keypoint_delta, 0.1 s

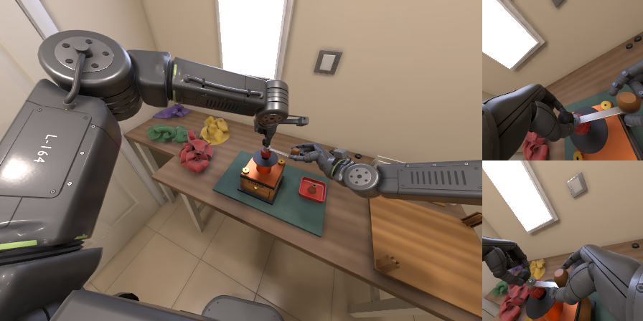R 169 347 387, -85 36 38, 41 0 91, 18, tips 13 18 104, 13 61 105, 5 36 62, -8 34 56, -18 33 50. L 85 329 424, 0 100 0, -7 0 -100, 11, tips 13 -23 104, 12 -56 105, 6 -38 53, -8 -36 47, -18 -35 43. Base. Camera 576, 0 70 71, 100 0 0

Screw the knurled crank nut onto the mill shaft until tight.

R500500500498500496502500504t500500500i500500500m501500500r499500500l500500500 L500501500501499511499499489t502488497i502512497m500500500r500500500l500500500 B500500500
